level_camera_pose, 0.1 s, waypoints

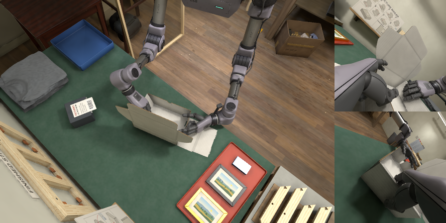R -115 1013 482, -11 95 -29, 93 0 -36, 34, tips 15 38 125, 24 90 126, 5 83 126, -14 78 122, -32 67 109. L 110 967 424, -91 12 39, 40 11 91, 81, tips 20 -32 124, 29 -130 110, 5 -126 119, -11 -32 68, -26 -31 62. Base. Camera 1047, 3 90 43, 100 -3 0
R471753370489595471593500464034t500500500i500500500m500500500r500500500l500500500 L528742356409512539540511591081t500500500i500500500m500500500r500500500l500500500 B500500500

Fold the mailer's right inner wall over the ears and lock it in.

R470754371492595470593496464029t500505499i500502500m500499499r500503500l499506501 L528743357409511540541510591086t494505501 B500499500
